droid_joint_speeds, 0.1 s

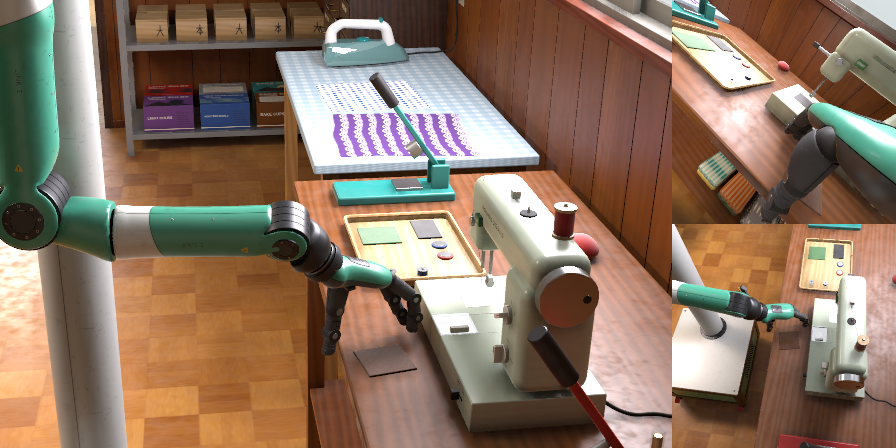R joints -83 -9 99 22 -51 -32, 54 478 24, -4 12 -99, -30 95 12, 119, tips 21 -14 152, 30 130 154, 6 130 155. Camera 1519 217 863, -91 13 -40, 14 99 1

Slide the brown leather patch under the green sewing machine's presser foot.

[0.00, 0.00, 0.00, 0.00, 0.00, 0.00, 0.00, 0.000, 0.000, 0.000, 0.000, 0.000, 0.000, 0.000, 0.000, 0.000]
